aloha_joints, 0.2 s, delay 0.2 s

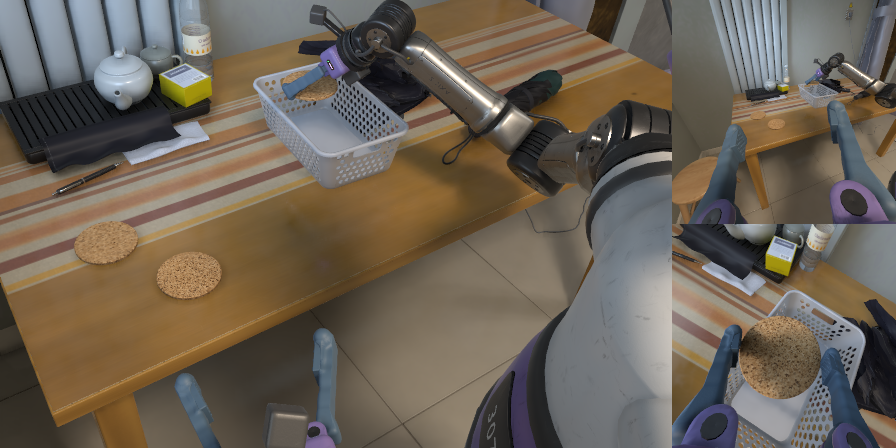R joints 7 51 24 97 -143 75 14, 506 -654 912, 65 -32 -69, -45 -89 -1, 97. L joints 14 19 -7 142 -111 66 -1, 384 72 1059, 43 -90 -7, -87 -43 22, 100. Torso joints 170. Camera 278 376 1506, 12 -74 -67, -98 -20 5
[0.252, 0.326, -0.129, 2.487, -1.940, 1.150, -0.021, 1.00, 0.128, 0.882, 0.416, 1.692, -2.495, 1.309, 0.249, 0.97, 0.170]

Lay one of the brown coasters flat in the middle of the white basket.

[0.255, 0.326, -0.130, 2.487, -1.941, 1.151, -0.018, 1.00, 0.010, 0.858, 0.528, 1.684, -2.484, 1.255, 0.195, 0.85, 0.169]
